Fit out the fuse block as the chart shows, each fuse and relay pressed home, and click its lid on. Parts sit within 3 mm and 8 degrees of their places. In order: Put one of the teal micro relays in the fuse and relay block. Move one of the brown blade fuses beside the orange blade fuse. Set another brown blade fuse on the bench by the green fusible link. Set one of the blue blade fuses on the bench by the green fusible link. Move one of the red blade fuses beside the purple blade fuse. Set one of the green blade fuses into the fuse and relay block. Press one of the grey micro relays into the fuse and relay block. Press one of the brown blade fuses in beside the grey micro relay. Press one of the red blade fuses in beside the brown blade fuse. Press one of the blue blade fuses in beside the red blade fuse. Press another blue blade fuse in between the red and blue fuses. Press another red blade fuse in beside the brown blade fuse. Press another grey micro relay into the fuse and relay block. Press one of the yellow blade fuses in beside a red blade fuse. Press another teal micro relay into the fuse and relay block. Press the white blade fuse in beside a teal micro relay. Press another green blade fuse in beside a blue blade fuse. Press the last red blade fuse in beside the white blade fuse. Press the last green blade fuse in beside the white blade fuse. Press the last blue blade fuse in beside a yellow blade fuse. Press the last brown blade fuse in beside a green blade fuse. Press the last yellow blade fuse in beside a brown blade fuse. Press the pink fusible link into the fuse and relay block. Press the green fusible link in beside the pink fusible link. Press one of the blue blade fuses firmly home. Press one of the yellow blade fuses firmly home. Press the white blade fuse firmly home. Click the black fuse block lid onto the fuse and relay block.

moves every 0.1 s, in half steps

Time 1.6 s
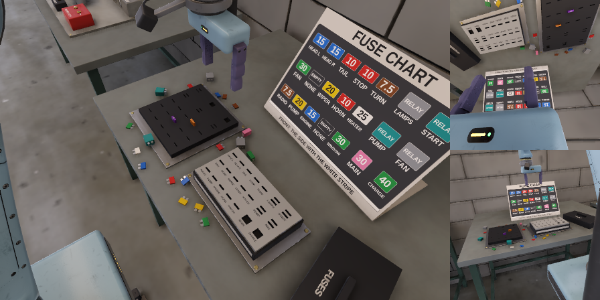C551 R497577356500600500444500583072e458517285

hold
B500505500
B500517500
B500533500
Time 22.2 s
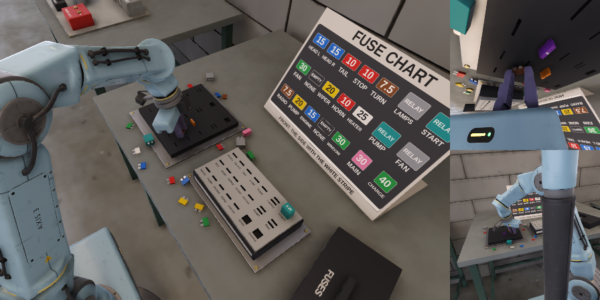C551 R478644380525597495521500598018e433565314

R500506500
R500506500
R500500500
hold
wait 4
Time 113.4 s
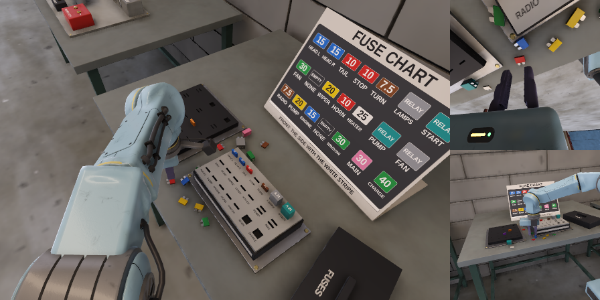C551 R474642342500600500527500404023e473574262

R500524498498500502500
R500546498499502504500
R500542500
R498524500
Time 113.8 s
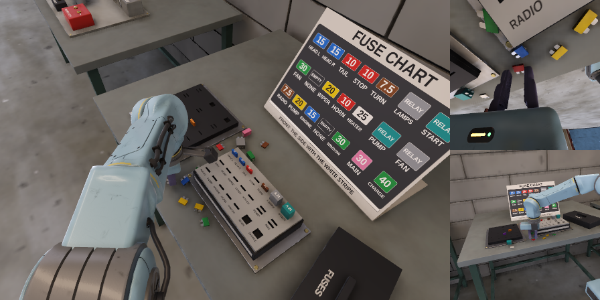C551 R474648342498600499526500403023e474575264

R498516500
R500510500500500500495
R500504500
R500500502
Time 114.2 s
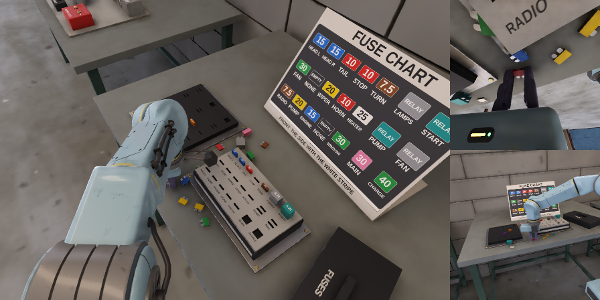C551 R474651342498600499526500404019e474575264

R500500502500500500491
R500500502500500500491
R498500502500500500491
hold
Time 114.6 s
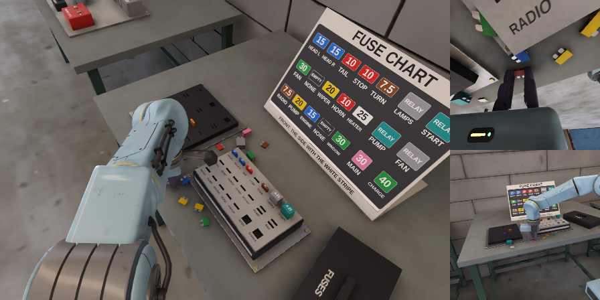C551 R474651342498600499526500403018e474575265

hold
hold
R500486498500504500500
R498474498500512500500
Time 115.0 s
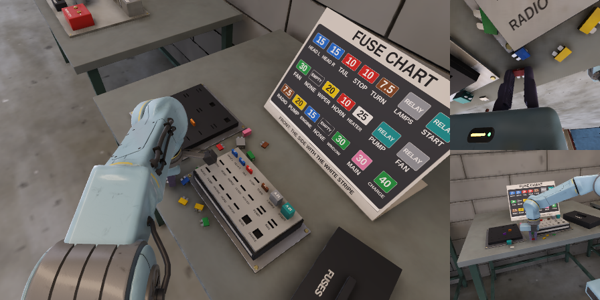C551 R473650342498600499525500403018e473575264

R491478495500534500500e481492490
R485490494500554498500
R481496494500564498500
R481498494500564498500
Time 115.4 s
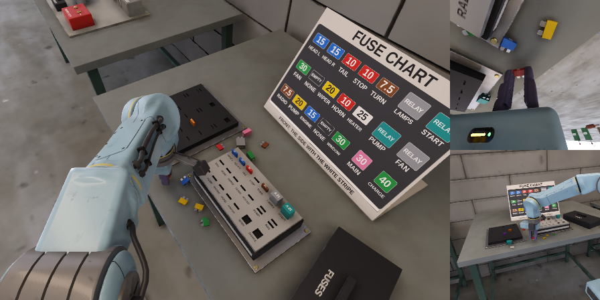C551 R470647341499600500483500401018e469574263

R481502494498558498500
R483504496498552498500
R492510497500532500500
R498514498
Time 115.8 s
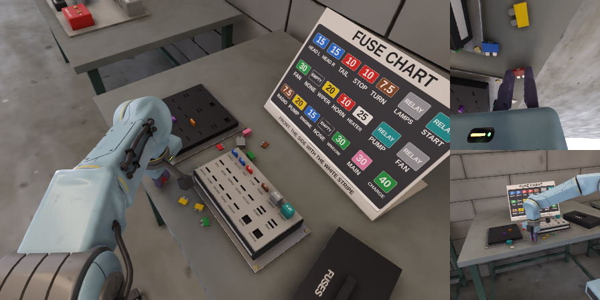C551 R467648340500600500455500411018e466573262

hold
hold
R500500500500500500500
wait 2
R500504500
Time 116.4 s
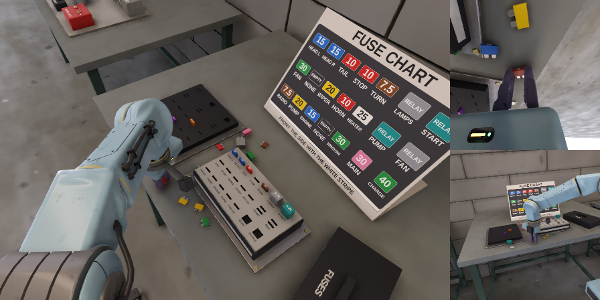C551 R467649340499600500454500411018e466574262

R500508500
R500508500
R500506500
R500506500
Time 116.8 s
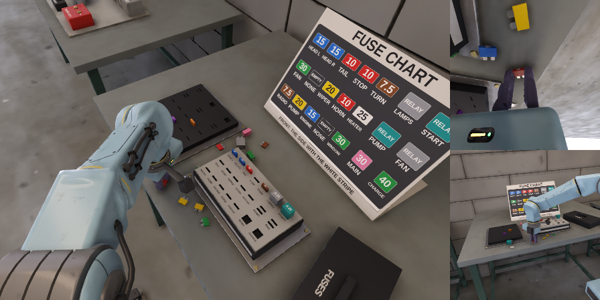C551 R467650340500600500454500411018e466574263

R500506500
R500504500
R500500500
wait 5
R498500500500500500510
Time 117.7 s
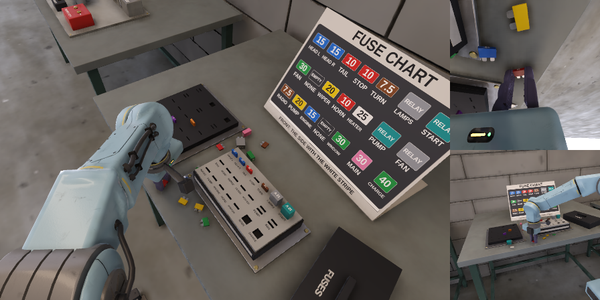C551 R467651340499600500454500411018e466574263

R498500500500500500507
hold
hold
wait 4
R502500498
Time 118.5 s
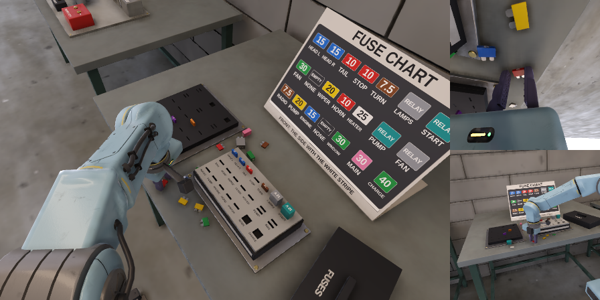C551 R467651340499600500454500411025e466574263

hold
hold
hold
R500496500
R498492500
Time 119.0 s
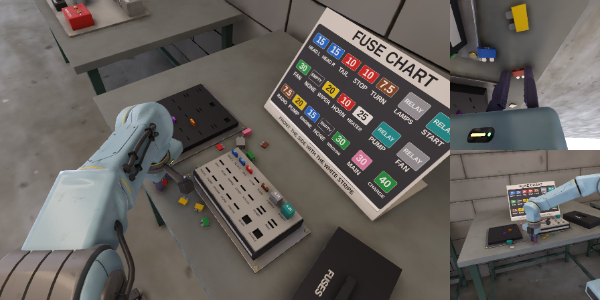C551 R467651340499600500454500411025e466574263

R498482498
R500474498
R502470500505500507500
R502472500508500519500
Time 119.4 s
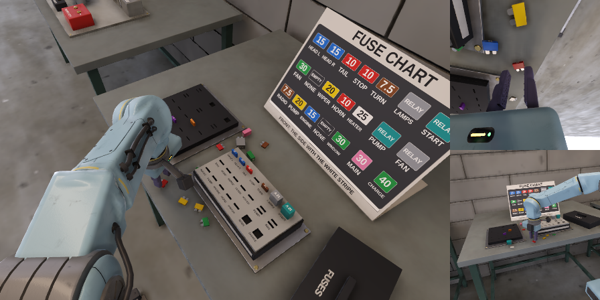C551 R467645340497600501454500411025e467572260

R504478498516500532500
R502484498522500544500
R504490498524500547500
R504498500521500542500
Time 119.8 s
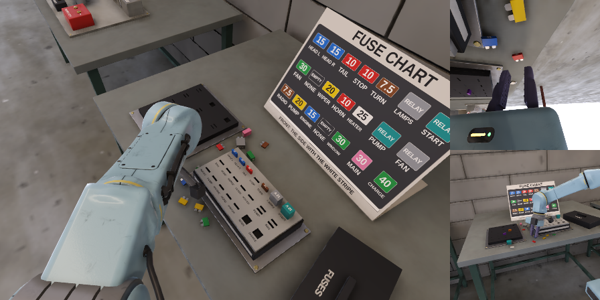C551 R468642340469594515455499411025e475569254

R502506500513502527500
R500512500
hold
hold
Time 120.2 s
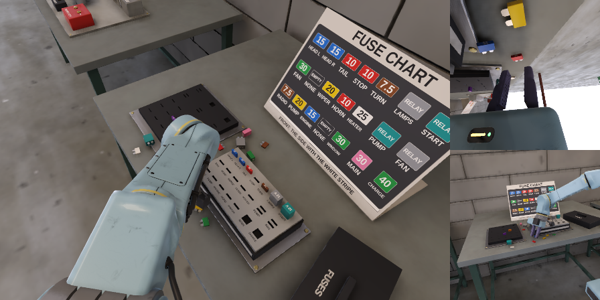C551 R468643340458588521454499411025e478569253

hold
hold
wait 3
R498516502502502500500
R498530502502504500500
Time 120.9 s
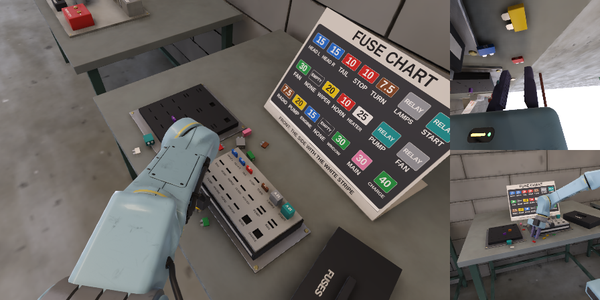C551 R468646340458588522453500412025e478569253

R498528502
R500520500
R500516500
R500510500500500500493
